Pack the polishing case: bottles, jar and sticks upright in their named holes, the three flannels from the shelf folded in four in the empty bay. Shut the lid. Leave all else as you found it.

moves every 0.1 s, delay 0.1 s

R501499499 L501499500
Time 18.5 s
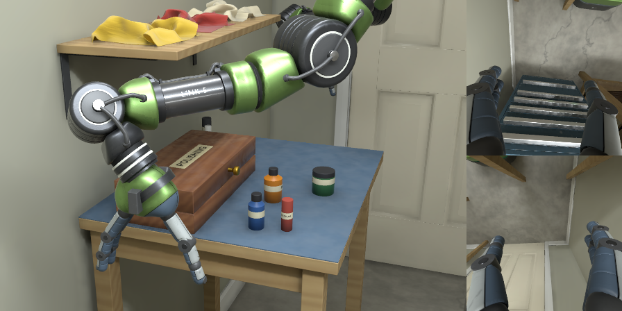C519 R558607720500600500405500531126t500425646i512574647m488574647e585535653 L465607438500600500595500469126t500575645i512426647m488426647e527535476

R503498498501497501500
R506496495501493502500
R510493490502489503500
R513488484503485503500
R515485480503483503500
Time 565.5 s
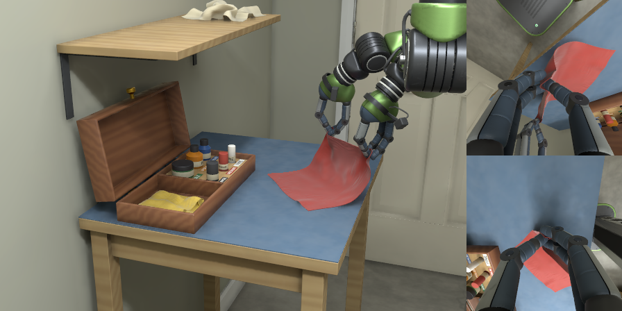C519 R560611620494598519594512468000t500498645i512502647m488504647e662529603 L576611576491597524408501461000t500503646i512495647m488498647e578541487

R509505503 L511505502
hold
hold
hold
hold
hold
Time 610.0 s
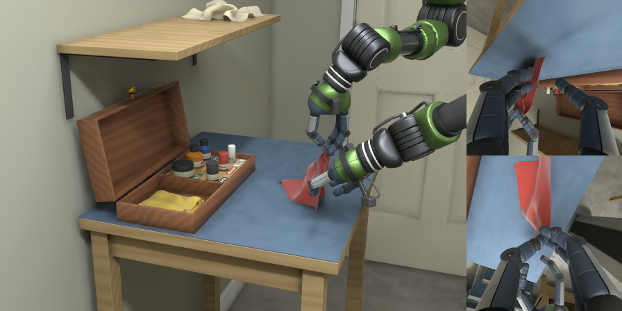C519 R546601558503598522598494517000t500499645i512500647m488507648e622541611 L544616535470567568409500459035t500527645i512475647m488475647e608522447

hold
hold
L497499497500497500500
L492499492499493499500
L487499486499489499500
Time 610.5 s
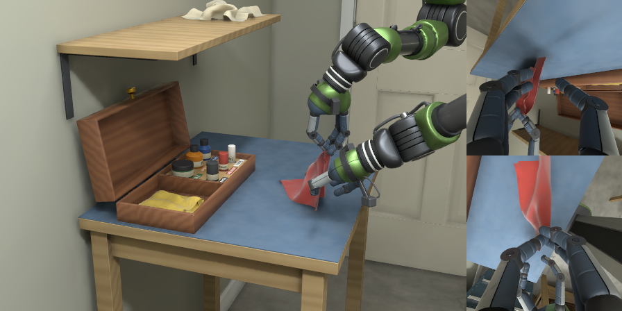C519 R546601558503598522598493517000t500499645i512500647m488507648e622541611 L543616533468567566410500457035t500527645i512475647m488475647e610522448

R501500500 L483499483498486499500
R500500497500499500500 L480499480498485499500
R498501493500498500500 L479499479498485499500
R498505489500496500500 L479500479498485499500
R499508487500495500500 L481500481499487499500
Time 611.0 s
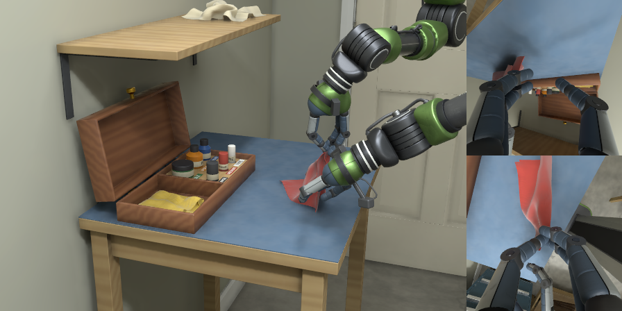C519 R546601556502597522598493519000t500499645i512500647m488507648e620541610 L535616525456570556421500438035t500527645i512475647m488475647e626522464

R502512489500495499500 L484500484499489499500
R505515491500496499500 L488500487499491499500
R508517494499496499500 L493500492
R509517496
R510517499500497500500
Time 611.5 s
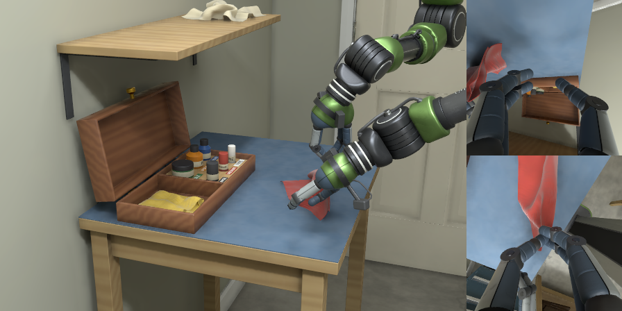C519 R548608552502597522596492525000t500499645i512500647m488507648e619542609 L530616519451571550429500430035t500527645i512475647m488475647e631523474

R511517500500497500500
R511517500500497499500
R511517500500497499500
R511517501501498499500
R511517502501498499500
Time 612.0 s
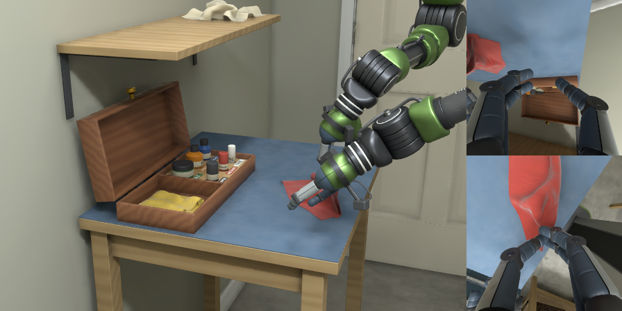C519 R553615552502597523595491529000t500499645i512500647m488507648e620541611 L530616519450571550429500430035t500527645i512475647m488475647e631523474

R511516502501498500500
R511516503501497500500
R511516502
R511517502500498499500
R511517503
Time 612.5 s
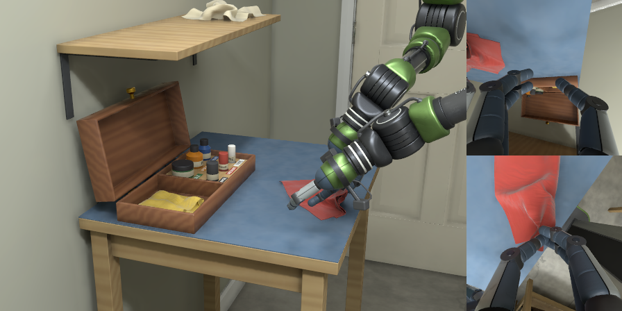C519 R557622552501597524594490532000t500499645i512500647m488507648e620541612 L530616519450571550429500430035t500527645i512475647m488475647e631523474

R511517503500499500500
R510515503500499500500
R509514503
R507511503
R506509503
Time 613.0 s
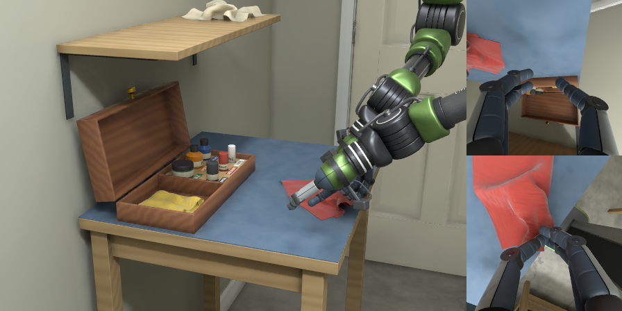C519 R561629554502597525594490533000t500499645i512500647m488507648e621541613 L530616519450571550429500430035t500527645i512475647m488475647e631523474

R504506502
hold
hold
hold
R499495500
R497490500500501500500
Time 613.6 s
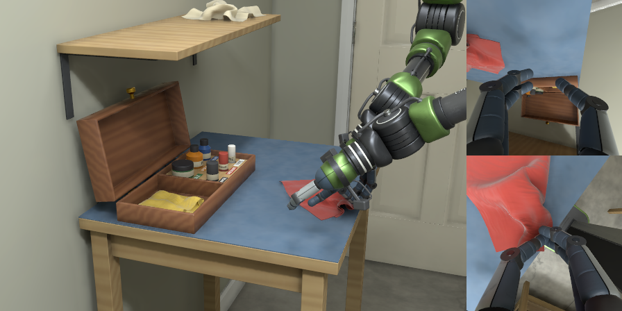C519 R562630554502597525594490533000t500499645i512500647m488507648e621541613 L530616519450571550429500430035t500527645i512475647m488475647e631523474

R495485500499502500500
R494482500
R493480500498502500500
R493479500498502500500
R492479500499502501500
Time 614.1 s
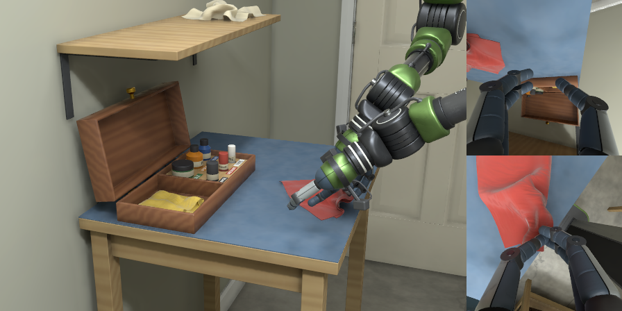C519 R560623554502597523594491531000t500499645i512500647m488507648e622541614 L530616519450571550429500430035t500527645i512475647m488475647e631523474

R492479500499503501500
R491479500499503500500
R490480499498503500500
R488481498498502500500
R487481498498502500500
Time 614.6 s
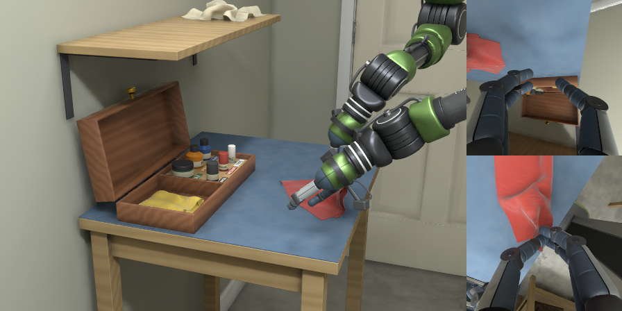C519 R556615553503598520596492528000t500499645i512500647m488507648e623541614 L530616519450571550429500430035t500527645i512475647m488475647e631523474

R486482499498502500500
R486482499499502500500
R487482499499502501500
R487482498499502501500
R486483499498503500500
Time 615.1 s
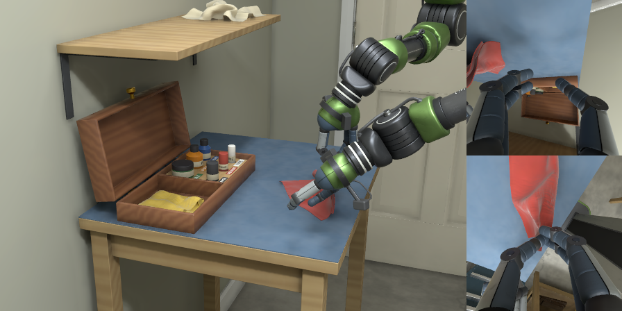C519 R550607552503598518597493525000t500499645i512500647m488507648e622541611 L530616519450571550429500430035t500527645i512475647m488475647e631523474

R485484498
R483486498499502500500
R482488497
R481492497499501500500
R479495496
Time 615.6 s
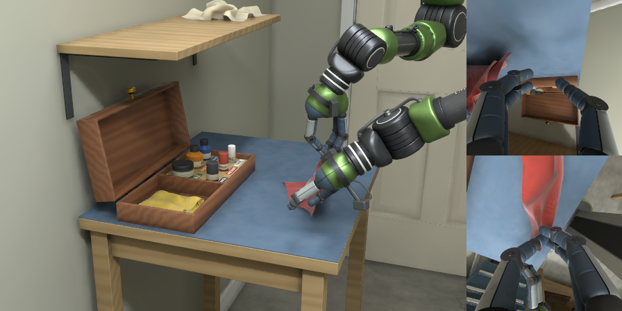C519 R543600551503599516597493522000t500499645i512500647m488507648e618542607 L530616519450571550429500430035t500527645i512475647m488475647e631523474

R479497497
R478498496
R479499496
R479501496
R483505496
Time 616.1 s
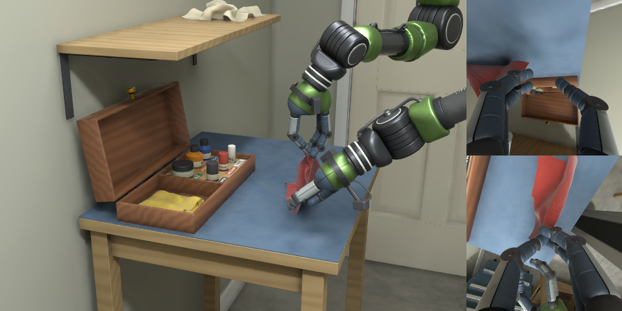C519 R534600549504599515597493522000t500499645i512500647m488507648e612542602 L530616519450571550429500430035t500527645i512475647m488475647e631523474

R488510495500500501500
R497515496
R505516497
R512517498500499500500
R516516500501498500500
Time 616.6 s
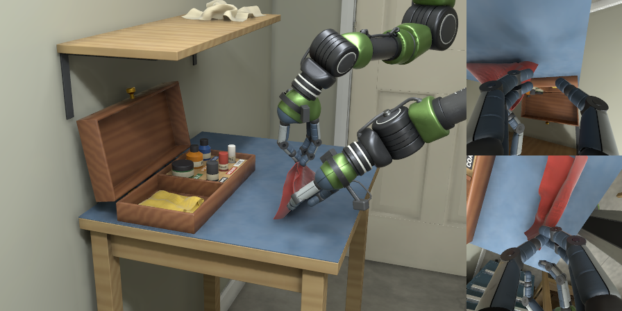C519 R531605547503599516597493522000t500499645i512500647m488507648e611542600 L530616519451571550429500430035t500527645i512475647m488475647e631523474

R518515501501498500500
R518513501501498500500
R519513502502498500500
R519512502502497500500
R519512502502497500500
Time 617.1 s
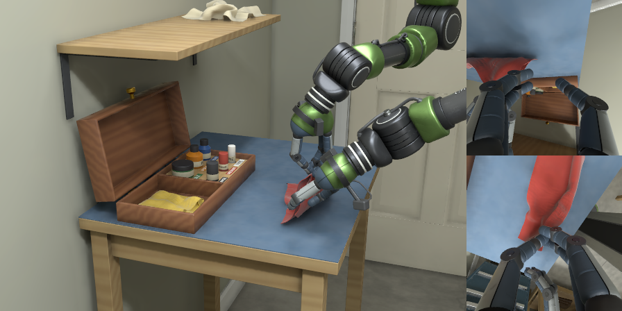C519 R538611548503598518597493525000t500499645i512500647m488507648e614542603 L530616519450571550429500430035t500527645i512475647m488475647e631523474

R519512503502497500500
R519513503502497499500
R518513503
R518514503502498499500
R518514504502498500500
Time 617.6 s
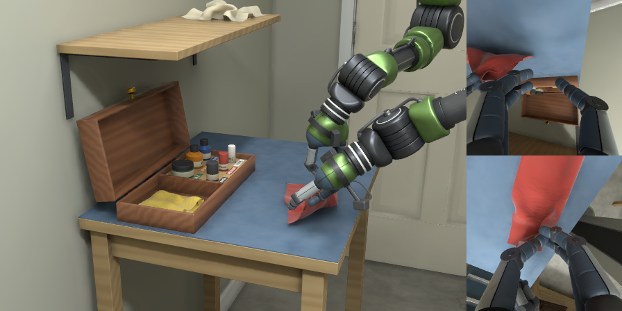C519 R546617549502598521595491529000t500499645i512500647m488507648e617542606 L530616519450571550429500430035t500527645i512475647m488475647e631523474

R517514504502497500500
R517514504
R516514505501498500500
R517515505501498500500
R517515505501498499500
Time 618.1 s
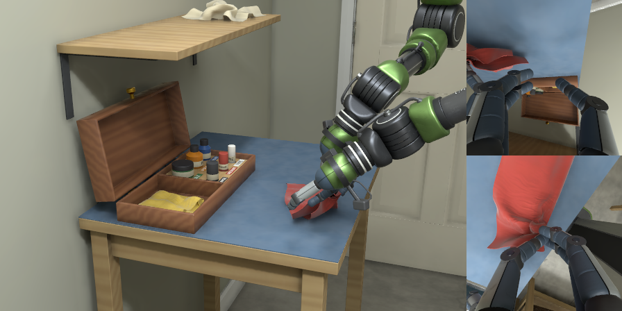C519 R553623551502597524594491532000t500499645i512500647m488507648e619542609 L530616519450571550429500430035t500527645i512475647m488475647e631523474

R516514505501498499500
R515513505
R514512505
R512510504
R510507504
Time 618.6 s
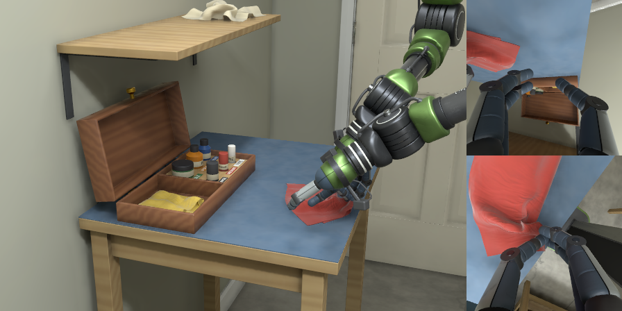C519 R560629553502597525594490534000t500499645i512500647m488507648e620541612 L530616519450571550429500430035t500527645i512475647m488475647e631523474

R506504502
hold
hold
L500500500
hold
R500500501
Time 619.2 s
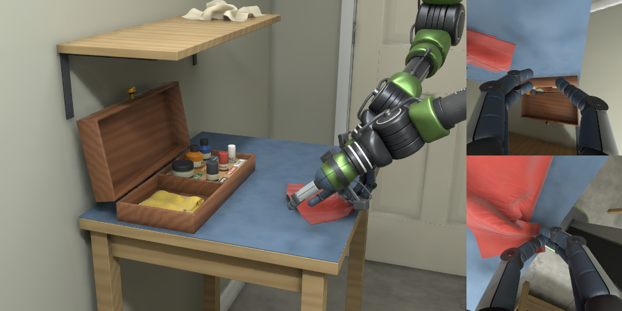C519 R562630553502597525594490534000t500499645i512500647m488507648e620541612 L530616519450571550429500430035t500527645i512475647m488475647e631523474

R500500500
R500500497
R499500494
R498500491
R498500490
R498500489
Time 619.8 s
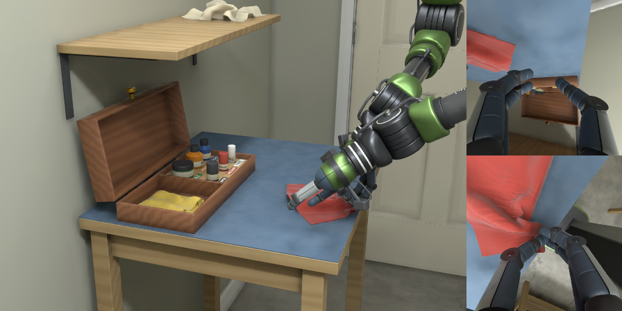C519 R562630551502597525594490534000t500499645i512500647m488507648e619541610 L530616519450571550429500430035t500527645i512475647m488475647e631523474

R498500490
R498500491
R499500492
R499500494
R499500495
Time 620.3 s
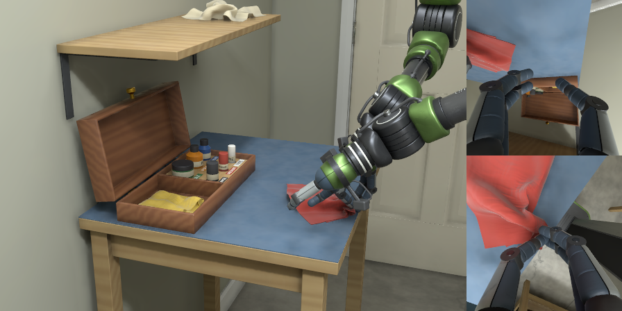C519 R561630547502597525594490534000t500499645i512500647m488507648e617542607 L530616519450571550429500430035t500527645i512475647m488475647e631523474

hold
R500500499
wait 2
Rt500508495i500492496m500488494
R500499501t500496499i500504499m500499497
R500498500t500483501i500518500m500511498
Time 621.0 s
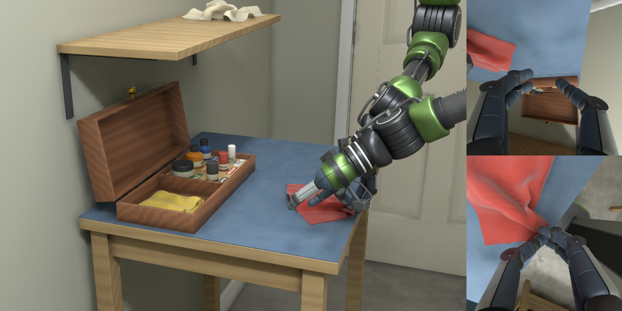C519 R561630546502597525594490534000t500498644i512501646m488507648e617542607 L530616519450571550429500430035t500527645i512475647m488475647e631523474

R500497500t500482501i500515499m500514498
R501497500t500480502i500517501m500515500
R501496501t500489501i500511501m500509501
R500495501t500495500m500504500
R500494501m500501500
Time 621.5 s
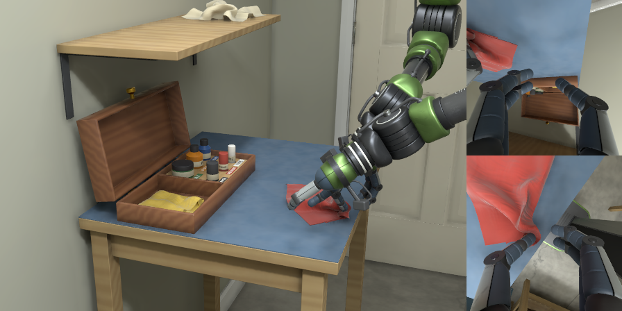C519 R561629546502597525594490534028t500477646i512521647m488523647e617542607 L530616519450571550429500430035t500527645i512475647m488475647e631523474

R500495501
hold
R500498500
hold
hold
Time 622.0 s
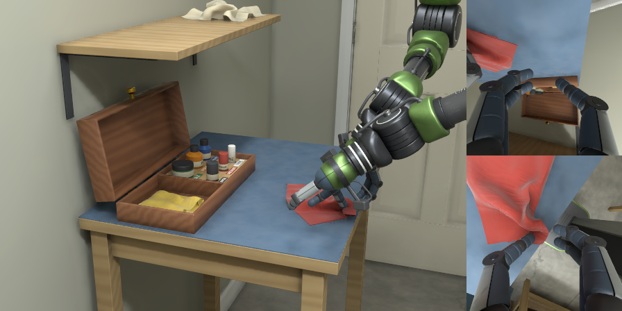C519 R561628546502597525594490534029t500477645i512522647m488523646e617542608 L530616519450571550429500430035t500527645i512475647m488475647e631523474

hold
R501495502
R502490505 L500500501
R503487511498503500500 L500501505499502500500
R504489517497506499500 L501503510497504500500
R505492521496509499500 L501506516495507500500
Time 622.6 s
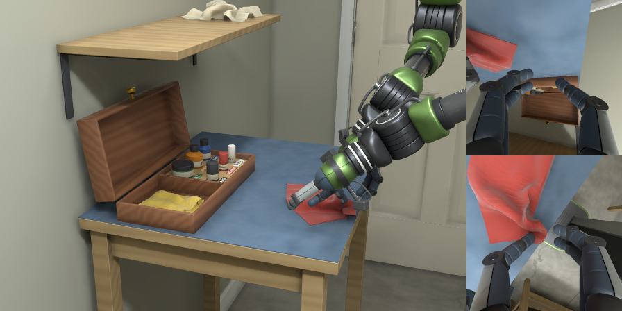C519 R561624548502597523594490532029t500477645i512522647m488523646e619541611 L530616520451571550428500430035t500527645i512475647m488475647e629524471

R505496522495509499500 L501508520494509500500
R503499519495508499500 L501508522493510500500
R502500515496507499500 L501508523493511499500
R502500509 L501509523493511499500
L502510522493510499500
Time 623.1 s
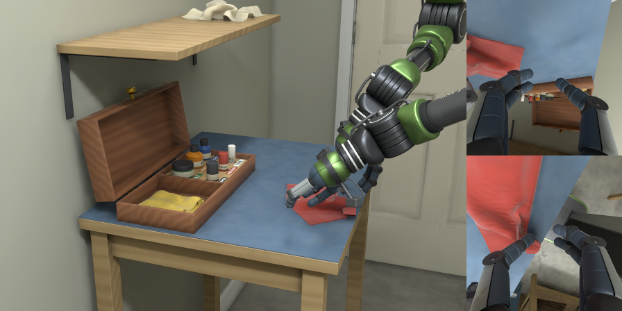C519 R563623556507598516597490521029t500477645i512522647m488523646e625540617 L530620528458576550419494441035t500527645i512475647m488475647e616527463

L503512521494509500500
L504515517495508500500
L504517513496507500500
L505517509496505500500
L505515507497503500500
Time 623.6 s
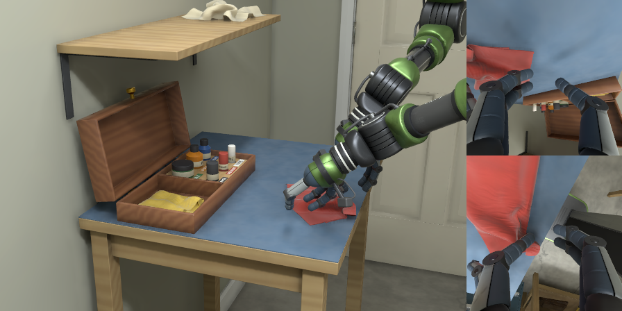C519 R563623556507598516597490520029t500477645i512522647m488523646e625540617 L531626536465580548413490452035t500527645i512475647m488475647e606531463

L504512505498502500500
L502507503
hold
hold
hold
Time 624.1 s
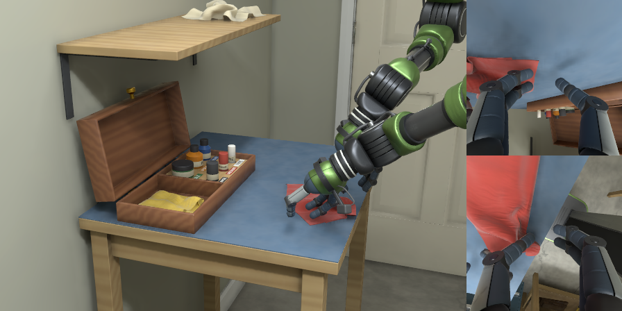C519 R563623556507598516597490520029t500477645i512522647m488523646e625540617 L532630538466581547411489455035t500527645i512475647m488475647e603532463

L501500500
L501501500
L501502500
hold
L500502501
hold
L500502500
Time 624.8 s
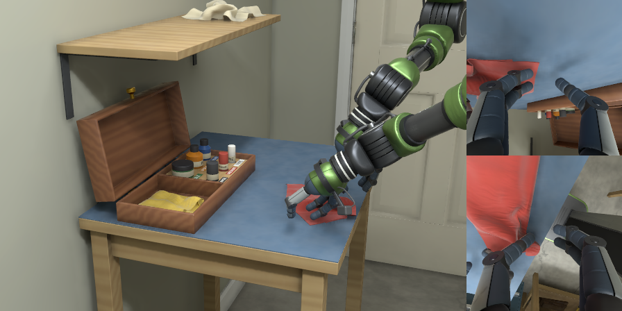C519 R563623556507598516597490520029t500477645i512522647m488523646e625540617 L532631538466581547411489455035t500527645i512475647m488475647e602532464

hold
hold
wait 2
L501501501
hold
L500502500
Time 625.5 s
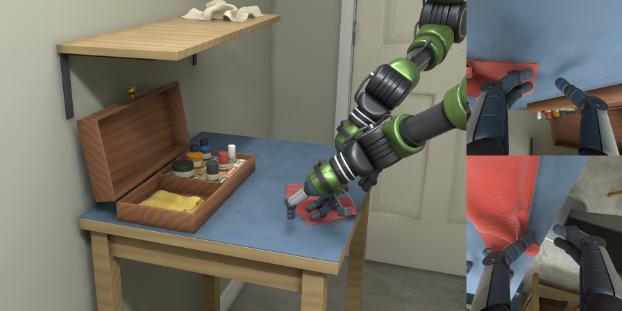C519 R563623556507598516597490520029t500477645i512522647m488523646e625540617 L532632538466581547411489455035t500527645i512475646m488475647e602532464

L500502500
L500500500
hold
hold
Li500499501
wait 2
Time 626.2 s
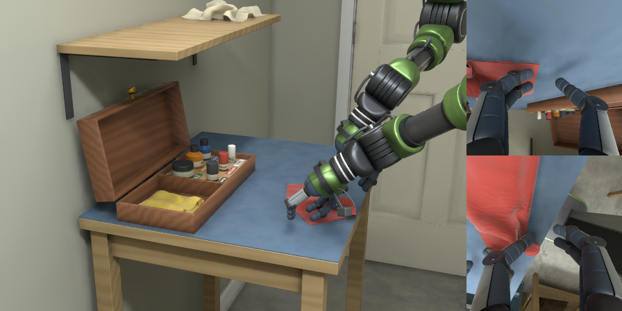C519 R563623556507598516597490520029t500477645i512522647m488523646e625540617 L532632538466581547411489455035t500527645i512475647m488475647e602532464

L498500499500501500500
L496500498
L493500497
L490500497
L488501497
L487501496i500503499
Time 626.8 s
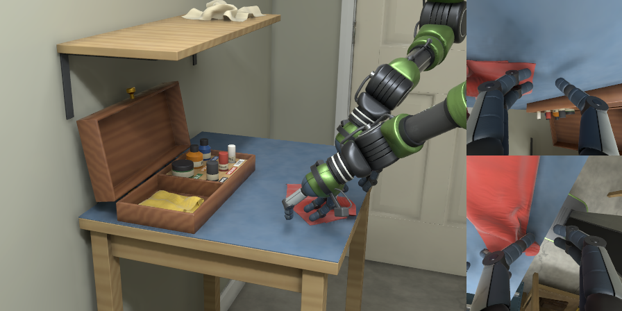C519 R563623556507598516597490520029t500477645i512522647m488523646e625540617 L530631537467581548411490456037t500527645i512471647m488475647e607533468

L487501496i500504499
L486501496i500505499
L486500496
L487500495499500500500i500504500
L487500495i500504500
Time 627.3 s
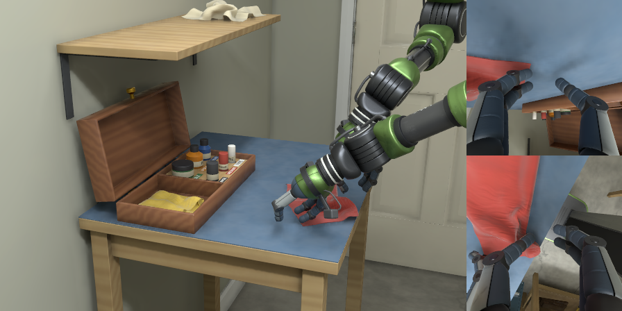C519 R563623556507598516597490520029t500477645i512522647m488523646e625540617 L525632535467581548411490456035t500527645i512474647m488475647e611534475

L488500495
L488500496
L490500497
L492500498
L495500499
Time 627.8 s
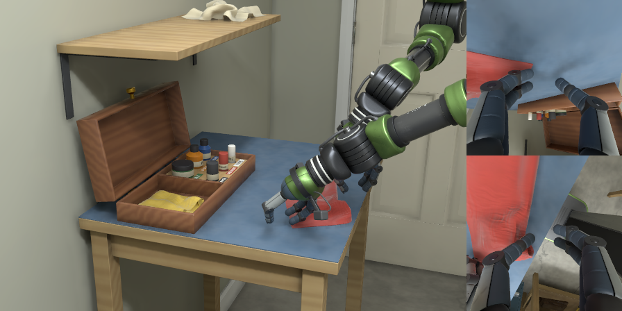C519 R563623556507598516597490520029t500477645i512522647m488523646e625540617 L520632533467582547411490456035t500527645i512475647m488475647e612534480

L497500499
Li500501500
hold
hold
L499494500500499499500i500501499
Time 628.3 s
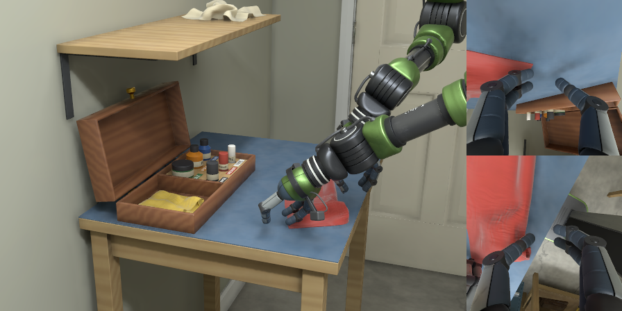C519 R563623556507598516597490520029t500477645i512522647m488523646e625540617 L519632533467582547411490456035t500527645i512475647m488475647e612535481

L497488499499497498500
L494481499499496496500i500499500
R500500499 L490479499498495495500
R498499496 L485479498498495495500
R496498491501501500500 L481482497498494495500
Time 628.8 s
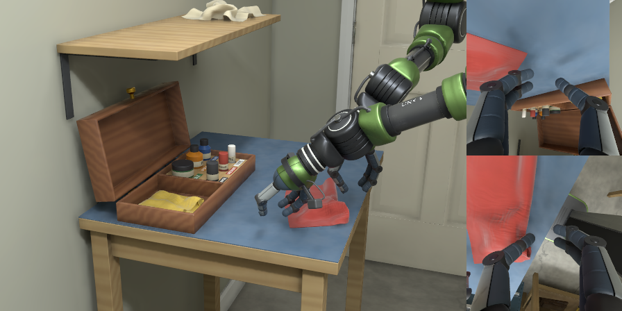C519 R563623556507598516597490520029t500477645i512522647m488523646e624540617 L516625532469584544413494451035t500527645i512475646m488475647e613534481

R493497486502502500500 L478484497499494495500
R490497481503502501500 L477485496499494495500
R489498479503502501500 L477486496499494495500
R489499478503502501500 L479487496498494496500
R489503478503502500500 L483489497498495497500
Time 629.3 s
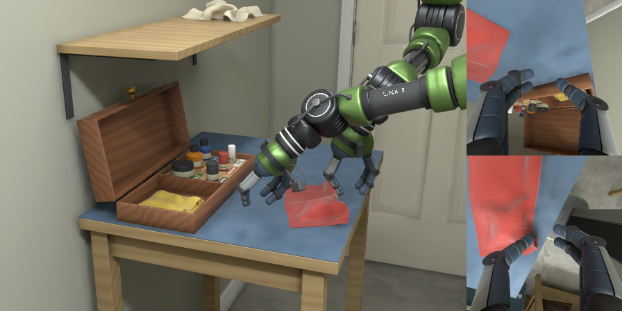C519 R559622548507598520598490517029t500477645i512522647m488523646e618542609 L506618530471587540418499443035t500527645i512475647m488475647e609536486

R490507480503502500500 L488492498499497497500
R492511483 L493495499499498498500
R494512486502500501500
R495512490502500501500
R497510492
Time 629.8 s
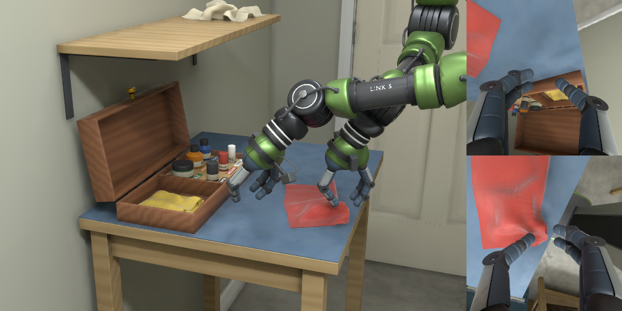C519 R555627541506597523598490515029t500477645i512522647m488523646e612542600 L502616529473589537420500440035t500527645i512475647m488475647e607537487

hold
hold
R500500500
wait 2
R501501501
R502503500499500499500
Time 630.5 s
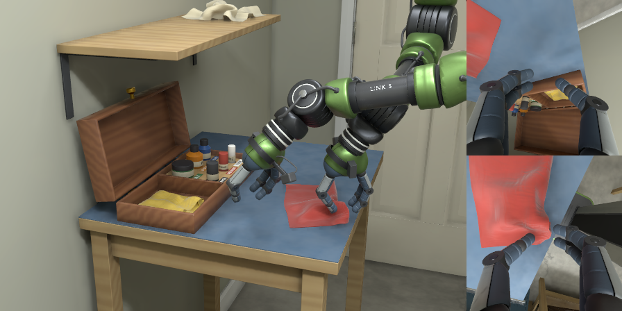C519 R554628540506597524598490515029t500477645i512522647m488523646e611542598 L503616529473589537420500440035t500527645i512475647m488475647e607537487

R503505500499500498500
R503506500
R502507500
R501506500
R501505500
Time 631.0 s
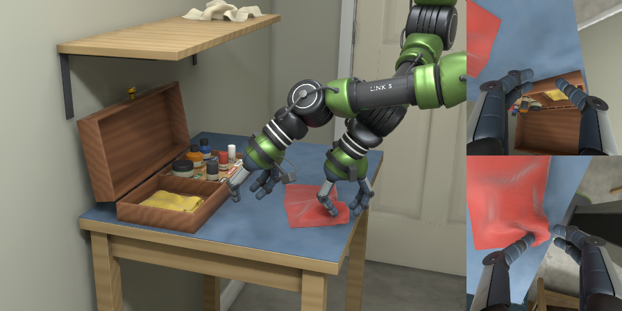C519 R555631540508597523598488515029t500477645i512522647m488523646e611542597 L503616529473589537420500440035t500527645i512475647m488475647e607537487

R501504500
R501503500
R501503500
R501503501
hold
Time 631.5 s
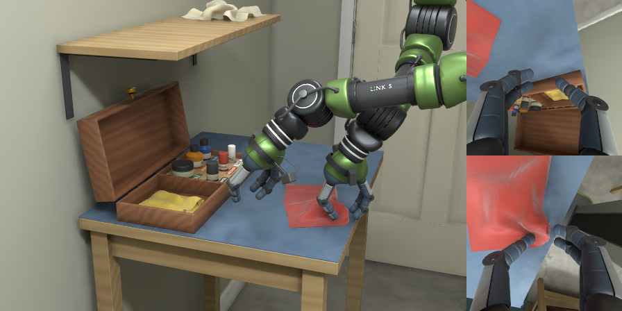C519 R555633540508597523598488515029t500477645i512522647m488523646e610541596 L503616529473589537420500440035t500527645i512475647m488475647e607537487

R500502501
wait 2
Ri500499500m500499500
Rt500504501i500494500m500495500
R499501500
R498501500t500504500i500494500m500495500
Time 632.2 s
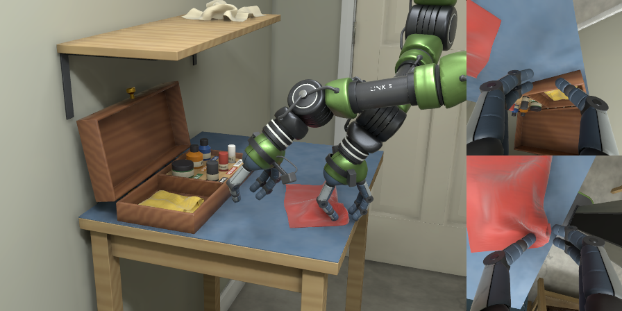C519 R555633540508597523598489515022t500480646i512518647m488519647e610541596 L503616529473589537420500440035t500527645i512475647m488475647e607537487

R498501500t500505500i500494500m500495500
R498501500t500505500i500494500m500495500
R498501500t500505500i500494500m500495500
R498502500t500505500i500494500m500495500
R498502500t500505500i500494500m500495500
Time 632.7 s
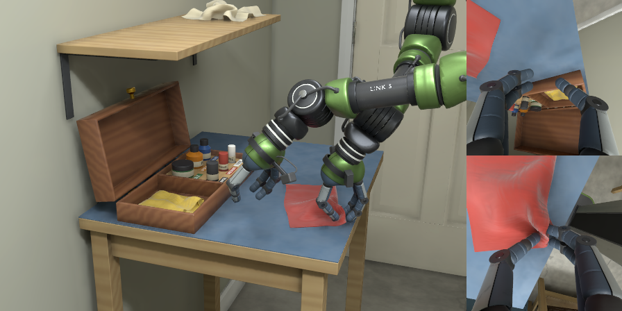C519 R553633539508597523598489515008t500486645i512510647m488513647e609541595 L502616529473589537420500440035t500527645i512475647m488475647e607537487

R498502501t500505500i500494500m500495500
R498501501t500505500i500494499m500495500
Rt500505500i500494500m500494500
R500502501t500505500i500494500m500494500
R500502501m500493499
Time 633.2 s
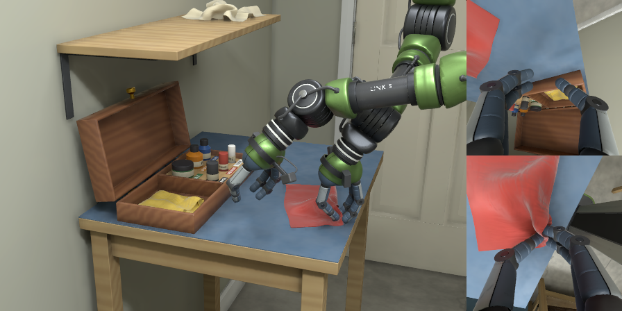C519 R552633539508597523598488515000t500491647i512505648m488509648e609541595 L503616529473589537420500440035t500527645i512475647m488475647e607537487

R500502501t500501499m500492499
R500502501t500509496i500491496m500491496
R500502501t500520490i500483491m500483492
Rt500529483i500476486m500476487
Rt500530481i500474485m500475486
hold
Rm500476487
hold
R500500501
R500499501499500500500
R500497501
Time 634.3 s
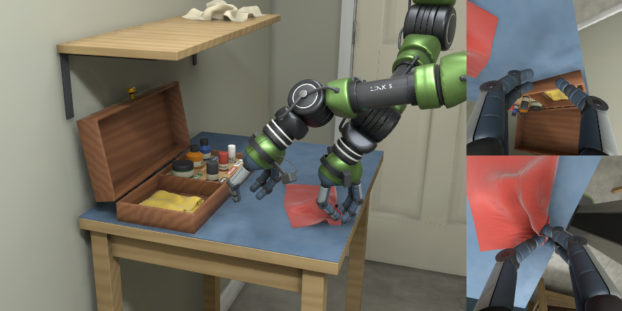C519 R552633539508597523598488515000t500493645i512504648m488506647e609541595 L503616529473589537420500440035t500527645i512475647m488475647e607537487

R500496501
R501494501t500524487i500478488m500480490
R501493500t500518491i500483491m500485493
R501493500t500514493i500486493m500488494
hold
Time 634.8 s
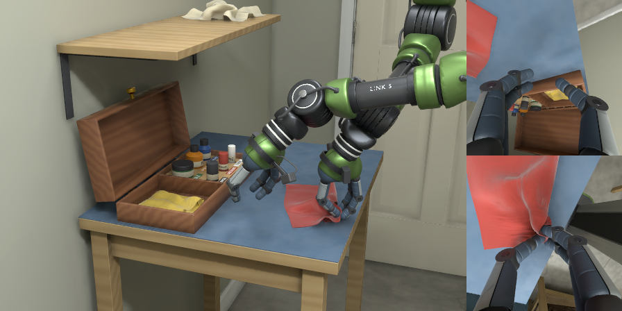C519 R552631539508597522598488515000t500493645i512504648m488506647e609541596 L502616529473589537420500440035t500527645i512475647m488475647e607537487

hold
hold
hold
R501496502
R501491504
R501487505499500500500
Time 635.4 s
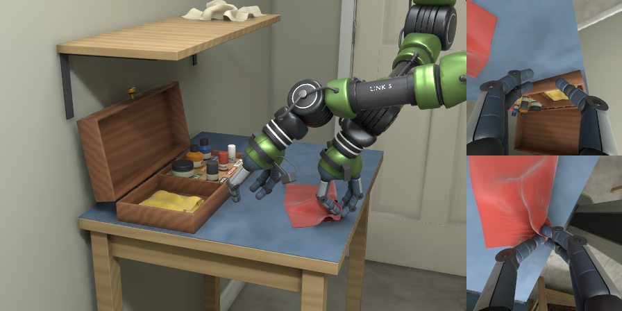C519 R552629540508597522598488515000t500493645i512504648m488506647e610541597 L502616529473589537420500440035t500527645i512475647m488475647e607537487

R501484506
R501483507499500501500
R501482508499500501500
R500482508
R500482508499500500500
